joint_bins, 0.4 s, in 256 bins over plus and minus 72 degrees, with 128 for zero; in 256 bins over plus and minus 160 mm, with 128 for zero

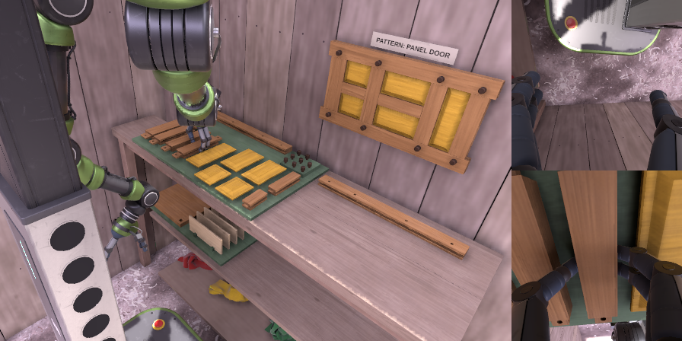R joints -47 44 36 32 -55 123, 505 294 882, 0 -3 -100, 2 -100 3, 37, tips 0 -27 145, 12 27 147, -12 27 147. L joints 0 -20 68 0 -98 0, 110 221 618, -17 0 -98, -98 0 17, 126, tips 0 75 145, 12 -74 147, -12 -74 147. Torso joints 706. Base. Camera -246 -707 1574, 62 57 -54, 70 -71 5

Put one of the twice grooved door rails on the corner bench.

128 124 140 126 120 132 45 128 128 128 128 128 128 128 128 128 128 128 128 128 128 128 255 128 128 128 128 128 128 128 128 128 128 128 128 128
